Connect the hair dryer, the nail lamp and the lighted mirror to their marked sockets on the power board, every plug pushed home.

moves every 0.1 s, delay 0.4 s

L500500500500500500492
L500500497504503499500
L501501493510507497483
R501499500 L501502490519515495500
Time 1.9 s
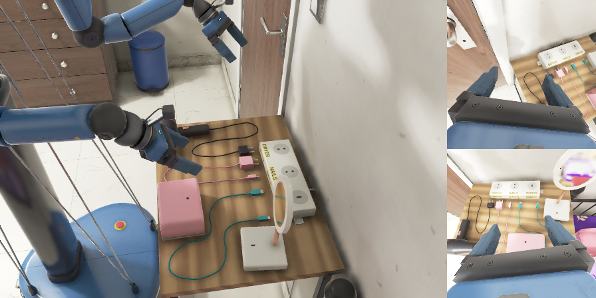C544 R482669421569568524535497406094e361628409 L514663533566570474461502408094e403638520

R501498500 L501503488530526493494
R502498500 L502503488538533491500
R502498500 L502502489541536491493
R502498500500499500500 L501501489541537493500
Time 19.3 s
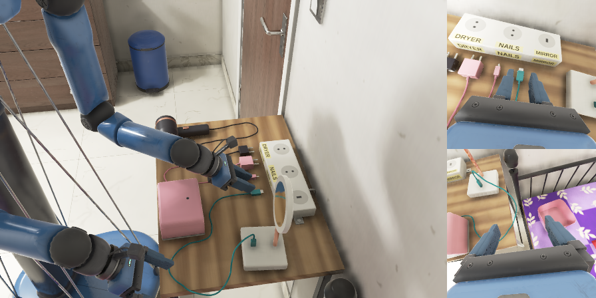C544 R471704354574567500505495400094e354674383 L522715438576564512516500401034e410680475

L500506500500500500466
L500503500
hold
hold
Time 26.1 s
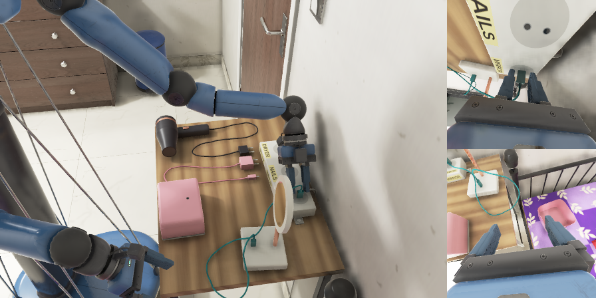C544 R471704354574567500505495400094e354674384 L555713429509577436599500514030e471655472

L487494517508507476500
L481495515512510470500
L475495513517512466500
L471494511522514466500
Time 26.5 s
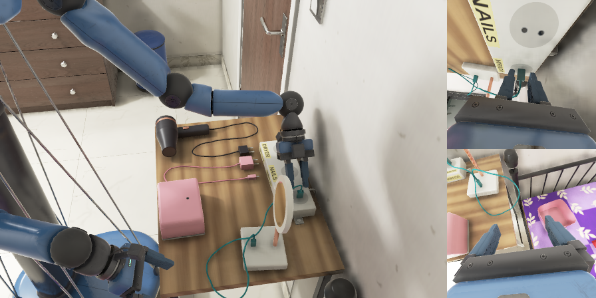C544 R471704354574568500505495400094e354674384 L554710432513577437599493512030e468657473

L470493511527514469500
L472496511531514474500
L474501511535514479500
L475504512538514483500
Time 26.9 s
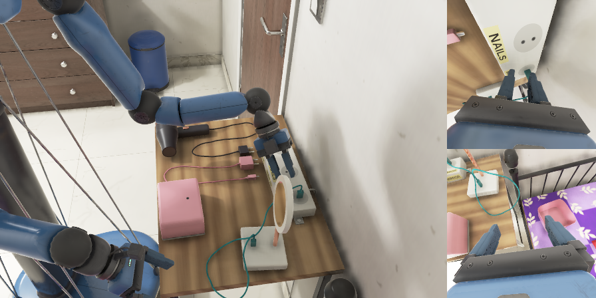C544 R471704354574567500505495400094e354674384 L544708439540577450585448490030e445672474

L474506512539515486500
L474505513539517489500
L474503513538517491500
L477503512533515493500
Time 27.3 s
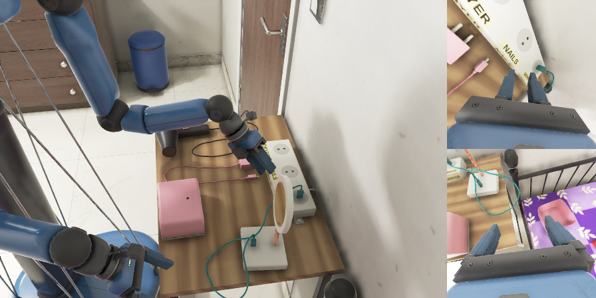C544 R471704354574567500505495400094e354674384 L532707444561576477555439443030e422679474

L482505510527513494500
L490507507519509496500
L496509504510505499500
L500507502504502500500
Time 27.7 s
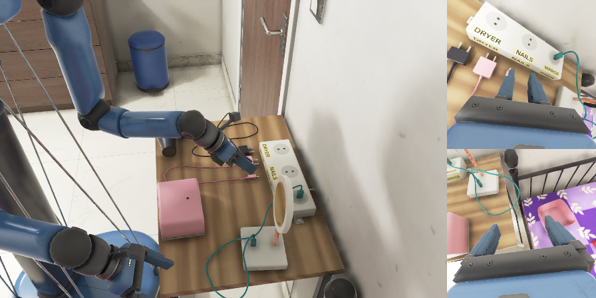C544 R471704354574567500505495400094e354674384 L520709450571570504528477407030e407680477

hold
L500500500500500500500
hold
hold
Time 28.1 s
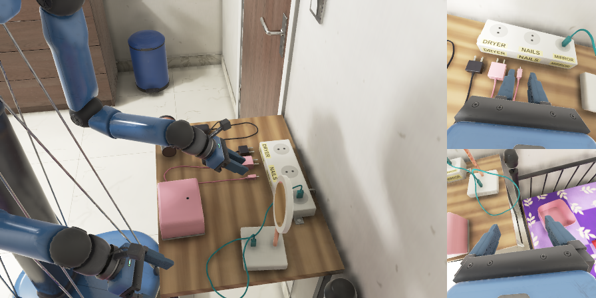C544 R471704354574567500505495400094e354674384 L517712452575565511515500401030e400680480

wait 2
L504503501
L509508502
L513514502500501499500
L514518502
L510518502
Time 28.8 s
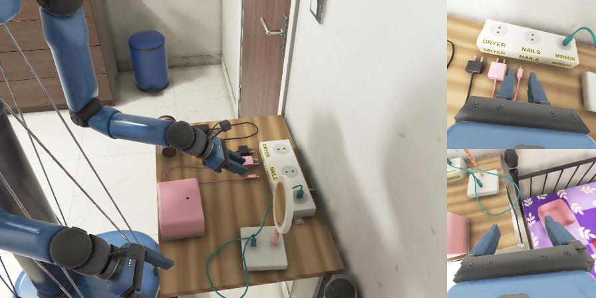C544 R471704354574567500505495400094e354674384 L517712453575565511515500401030e400680480

L505516501
L502511500
L501506500500500500470
hold
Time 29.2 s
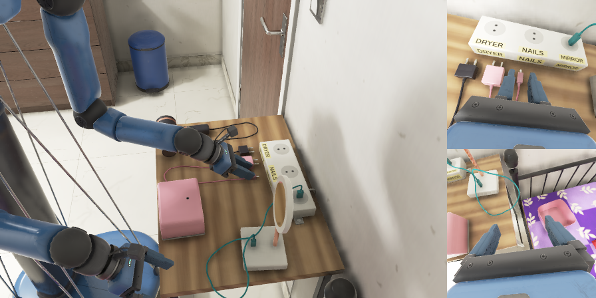C544 R471704354574567500505495400094e354674384 L522719454576564511514500401030e404680478

hold
hold
hold
hold
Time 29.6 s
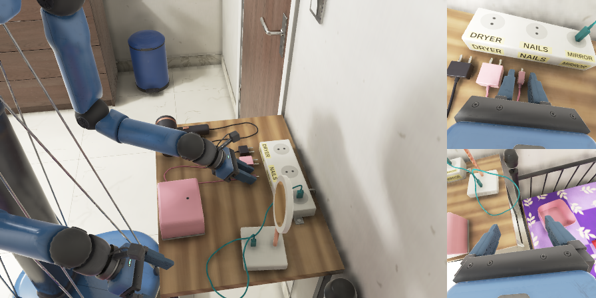C544 R471704354574567500505495400094e354674384 L523723454576564511514500401030e405680478

hold
hold
L500499499
L498493499498499500500
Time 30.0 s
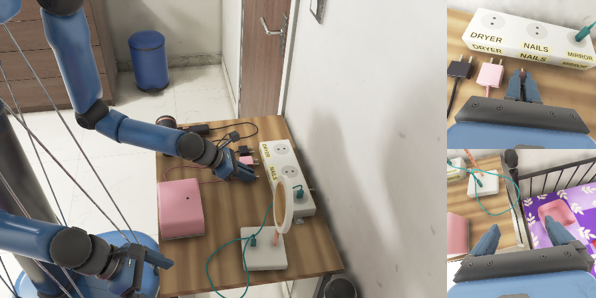C544 R471704354574567500505495400094e354674384 L523723454576564511514500401012e405680478

L495485497494497501500
L487479491482492503500
L478476484469487505500
L473479479462485508500
L471482476460484511500
L468482476460484514500
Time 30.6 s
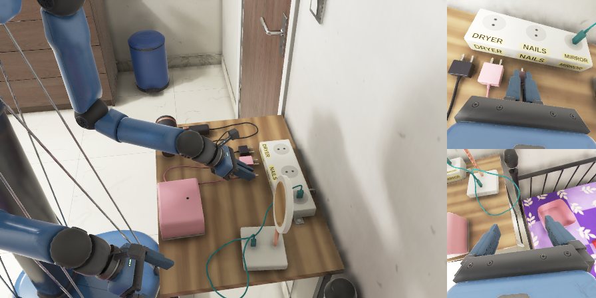C544 R471704354574568500505495400094e354674384 L522720453575565510516496401012e404680478

L466480475461485516500
L466480475463486520500
L466480475465487524500
L467482475468486528500
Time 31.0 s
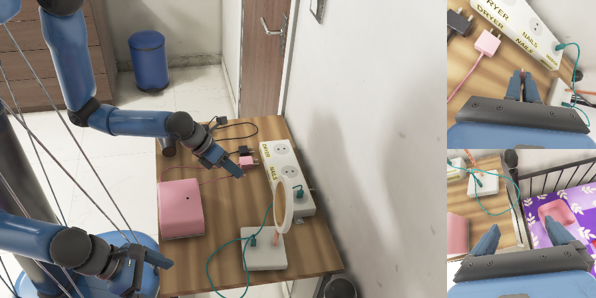C544 R471704354574567500505495400094e354674384 L511711444567573488540451422012e398680480

L468486476473486532500
L470490478478486534500
L472493481483487534500
L476498486488489529500
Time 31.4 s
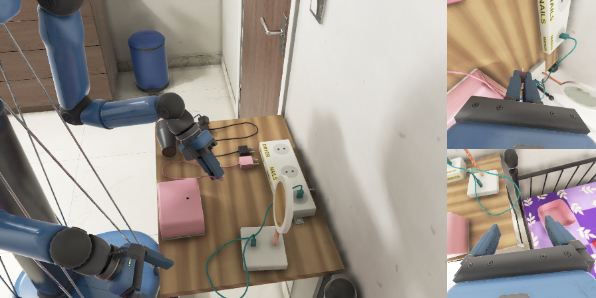C544 R471704354574567500505495400094e354674384 L496702433551576459570436469012e393679481

L482502490492492524500
L489506494496495516500
L494508498498497508500
L498506499
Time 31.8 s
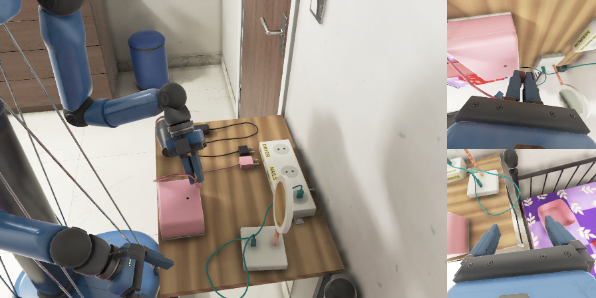C544 R471704354574567500505495400094e354674384 L482697424524577441596474504012e397680480

L499502500500500501500
hold
hold
hold
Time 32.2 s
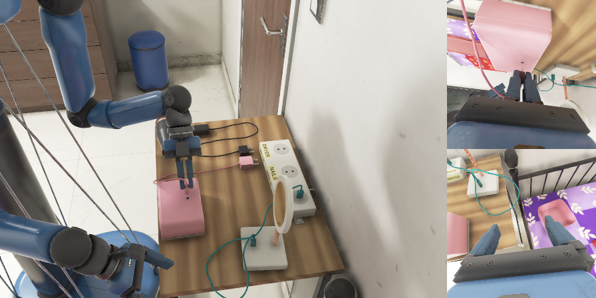C544 R471704354574567500505495400094e354674384 L477699421510576436599499514012e398680479

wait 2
L501501500
L501503500
L501504500
L500505500
L500506500
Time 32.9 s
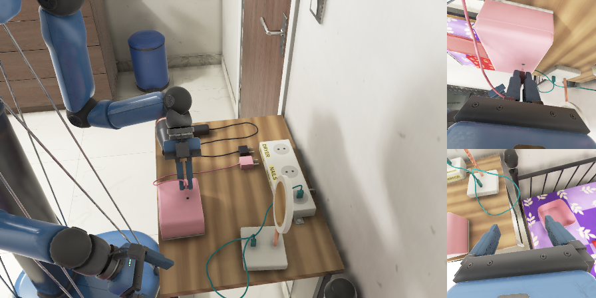C544 R471704354574567500505495400094e354674384 L476700421509576436599500514012e398680479

L500507500
L500508500
L500511500
L500515500
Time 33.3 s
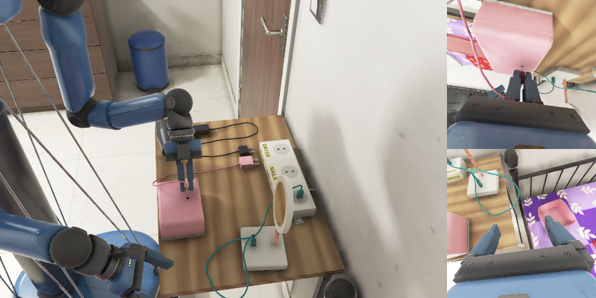C544 R471704354574567500505495400094e354674384 L477702421509576436599500514012e398680479

L501515500
L501514500
L501515500
hold
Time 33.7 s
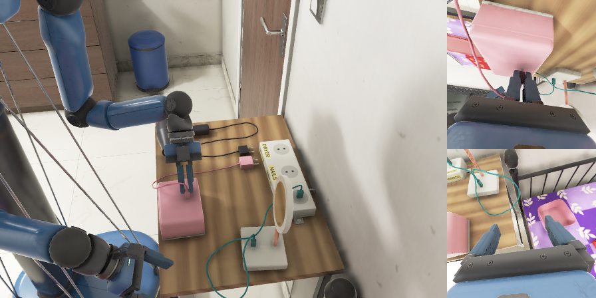C544 R471703354574567500505495400094e354674384 L477704421509576435599500514012e397680479

hold
L500510500
L500506500
L500502499
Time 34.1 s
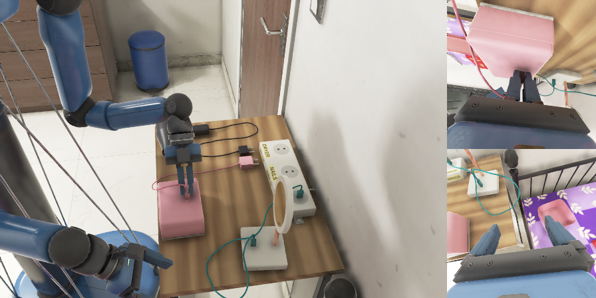C544 R471703354574567500505495400094e354674384 L477705421509575434599500514012e397680479

L500498500
hold
L500497500
hold
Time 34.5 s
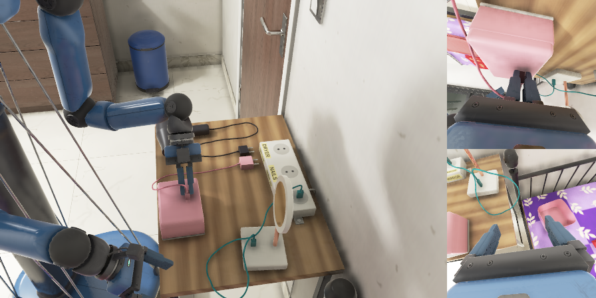C544 R471704354574567500505495400094e354674384 L477705421509575435599500514012e397680480

hold
L500500500500500500500
hold
hold
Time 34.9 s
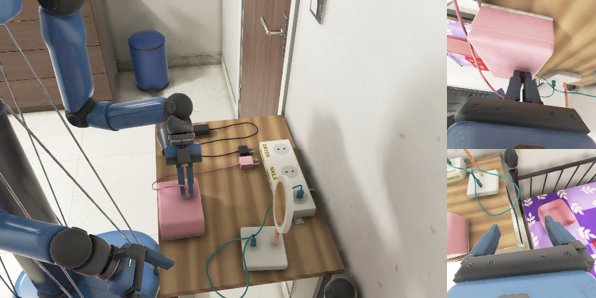C544 R471704354574568500505495400094e354674383 L477705421509577436599500514012e397680480

hold
hold
hold
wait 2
L500500500500500500512
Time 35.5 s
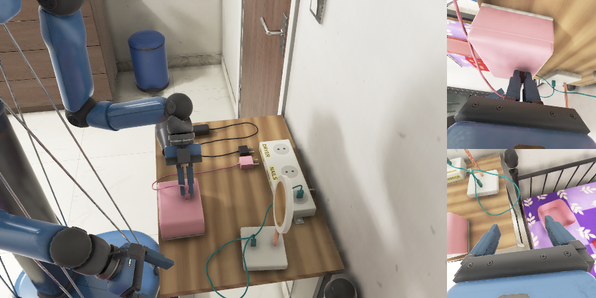C544 R471704354574567500505495400094e354674384 L477705421509577437599500514012e397680480

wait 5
L500498501
L500492506500501498500
L501487514501502493500
L504486524505506482500
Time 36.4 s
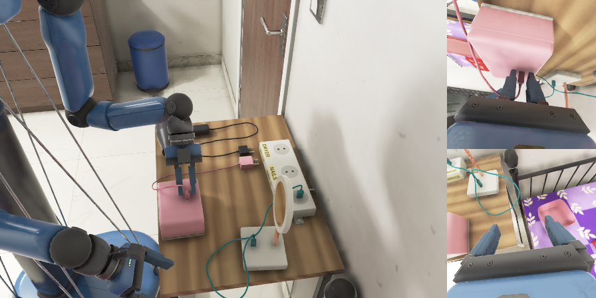C544 R471704354574567500505495400094e354674384 L477705421509577437599500514024e397680480

L508489531510511471500
L511495532515514466500
L516500530520514465515
L521504530525514467500
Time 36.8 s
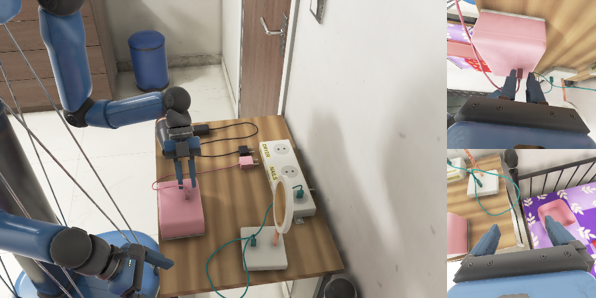C544 R471704354574568500505495400094e354674384 L477701425514577438599491511024e396680480

L526506530529515470530
L532509529532515473500
L535511529535514477500
L535512529538514481500
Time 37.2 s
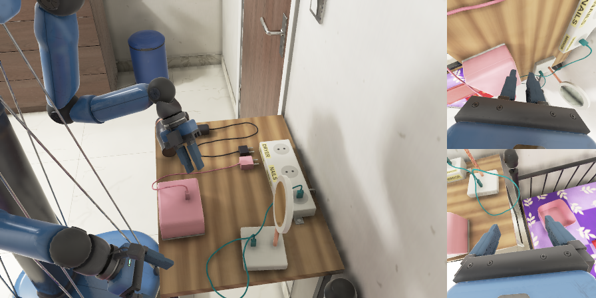C544 R471703354574567500505495400094e354674384 L483699439542577452582445483024e385677481

L533511528540515485500
L529509527540515488500
L525508524537514490500
L521509519531512493500
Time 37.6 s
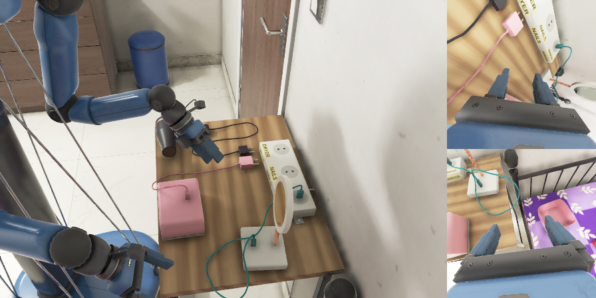C544 R471704354574567500505495400094e354674384 L497703452563575478549440437054e383677482

L516510513525510496500
L511510508515506498500
L506509504507503499500
L502505501
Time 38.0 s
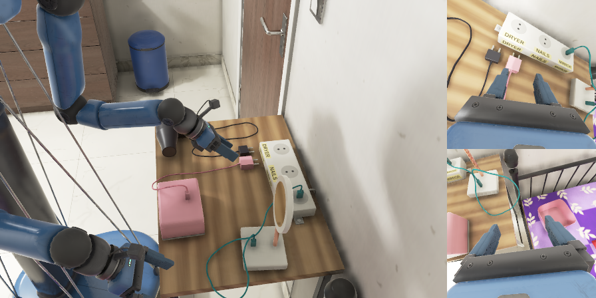C544 R471704354574567500505495400094e354674384 L509708464573568504523481405054e389678481

hold
L500500500
hold
hold
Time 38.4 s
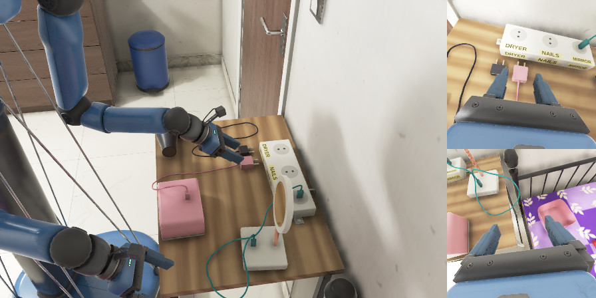C544 R471704354574567500505495400094e354674384 L514712467576564511514500401054e392679481

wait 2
L504503501
L509507501
L513512502
L514517502
L510518502
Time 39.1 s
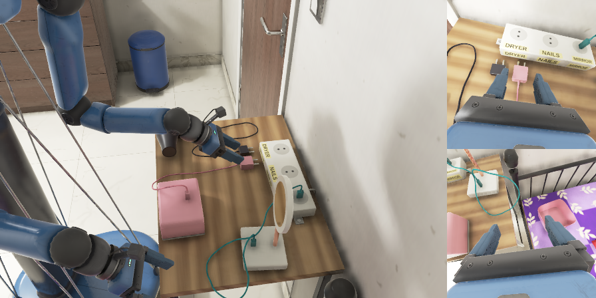C544 R471704354574567500505495400094e354674384 L514712467576564511514500401054e392679481

L506515501
L502511500
L500506500500500500460
L500503500500500500460
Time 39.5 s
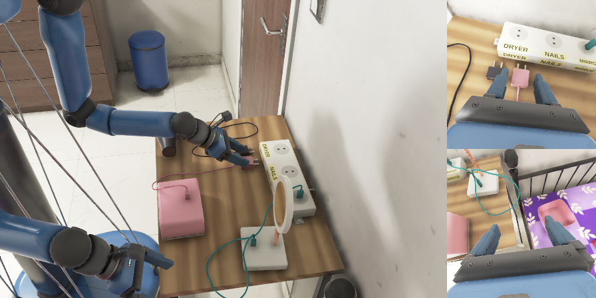C544 R471704354574567500505495400094e354674384 L519717468576564511514500401054e396680479

L500501500500500500460
L500500500500500500460
L500499500500500500462
hold
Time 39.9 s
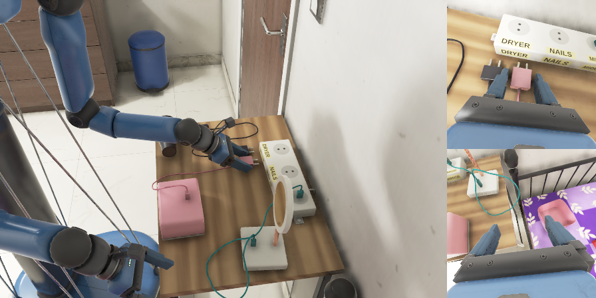C544 R471704354574567500505495400094e354674384 L520722468576564511514500401054e398680479

L500498500
L499492500498499500500
L497485498494497501500
L496481494482493503500
